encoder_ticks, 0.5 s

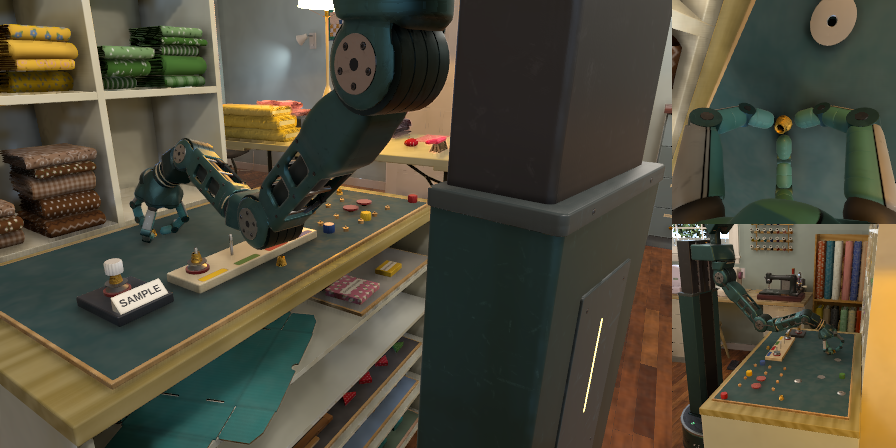R joints 0 40 72 21 -54 157, 726 48 792, 36 12 -93, -87 -32 -37, 27, tips 0 -22 136, 19 11 136, -19 11 136. Torso joints 514. Base. Camera -282 418 1145, 69 -65 -32, -68 -73 -1
2050,2507,2871,2291,1432,3834,27,0,-22,136,19,11,136,-19,11,136,514,0,0,2048

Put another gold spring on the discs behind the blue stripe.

2035,2656,2642,2243,1333,3829,29,0,-22,136,20,11,137,-20,12,137,514,0,0,2048
